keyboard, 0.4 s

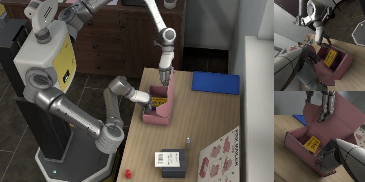R -45 1460 1135, 8 100 -1, 99 -8 -11, 0, tips 17 42 133, 23 56 134, 6 55 134, -11 54 131. L 87 1360 1256, 28 95 -13, 41 0 91, 80, tips 11 -3 134, 25 -99 136, 7 -99 135, -11 -100 131. Base. Camera 2259, -5 76 65, 100 6 0

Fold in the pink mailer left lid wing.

R> thumb 0 0 1 L> a14 s15 q15 x1
